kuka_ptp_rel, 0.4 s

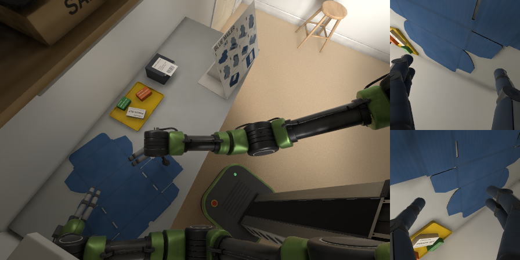R joints -45 40 61 -19 -102 -33, 586 251 881, 35 42 -84, 9 88 47, 99, tips 0 -59 146, 12 58 146, -12 58 146. L joints 40 24 86 8 -77 -114, 611 526 888, 57 -43 -70, 8 88 -47, 126, tips 0 75 146, 12 -74 147, -12 -74 147. Torso joints 590. Base. Camera 355 304 1617, 18 -35 -92, -77 -64 9

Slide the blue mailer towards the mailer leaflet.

R: PTP_REL {A1 -0.19, A2 0.26, A3 -2.74, A4 0.16, A5 2.28, A6 1.02}
R: GRIP(99.9)
L: PTP_REL {A1 0.08, A2 -0.61, A3 -1.47, A4 0.39, A5 2.39, A6 -0.36}
